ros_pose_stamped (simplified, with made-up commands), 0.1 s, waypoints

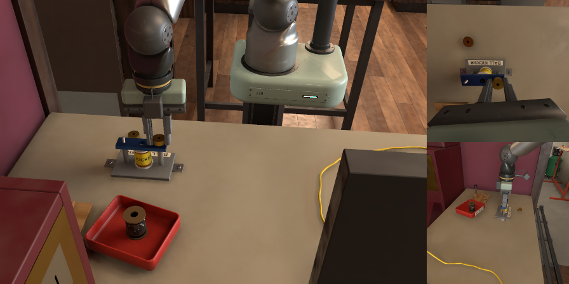R 515 -217 79, 0 0 -100, -13 99 0, 23. Camera 1155 -41 601, -77 -8 -63, -11 99 1
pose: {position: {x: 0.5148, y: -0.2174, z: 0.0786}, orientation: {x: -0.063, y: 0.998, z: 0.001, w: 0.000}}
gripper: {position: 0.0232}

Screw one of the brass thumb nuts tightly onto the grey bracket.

pose: {position: {x: 0.5148, y: -0.2174, z: 0.0766}, orientation: {x: 0.405, y: 0.914, z: 0.001, w: 0.000}}
gripper: {position: 0.0002}
